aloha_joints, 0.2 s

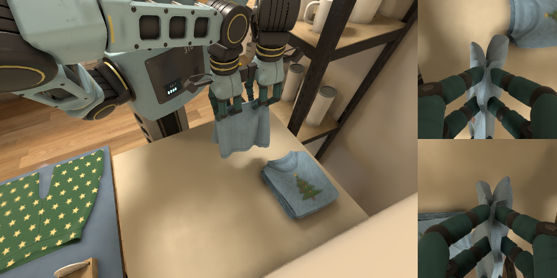R joints 143 20 -109 118 -44 73 108, 302 -15 276, 0 0 -100, -90 44 0, 1, tips 20 -3 131, 19 13 131, -19 18 129, -19 0 129. L joints 160 21 -133 119 -31 65 31, 346 79 276, -1 -1 -100, 90 -45 0, 2, tips 18 8 130, 19 -10 131, -19 -12 132, -19 6 131. Torso joints 652. Base. Camera 546 -297 643, -47 41 -78, 72 69 -7
[2.796, 0.360, -2.327, 2.070, -0.541, 1.140, 0.536, 0.02, 0.018, 0.008, 0.130, 0.019, -0.010, 0.131, -0.019, -0.012, 0.132, -0.019, 0.006, 0.131, 2.495, 0.357, -1.899, 2.067, -0.769, 1.271, 1.890, 0.00, 0.020, -0.003, 0.131, 0.019, 0.013, 0.131, -0.019, 0.018, 0.129, -0.019, 0.000, 0.129, 0.652, 0.000, 0.000, 0.000]

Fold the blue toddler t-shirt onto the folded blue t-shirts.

[2.776, 0.360, -2.336, 2.045, -0.554, 1.165, 0.530, 0.00, 0.019, -0.019, 0.112, 0.019, 0.031, 0.099, -0.019, 0.031, 0.099, -0.019, -0.034, 0.097, 2.467, 0.340, -1.900, 2.024, -0.759, 1.281, 1.860, 0.00, 0.018, 0.025, 0.111, 0.019, -0.029, 0.100, -0.019, -0.019, 0.106, -0.019, 0.034, 0.098, 0.651, 0.000, 0.000, 0.000]
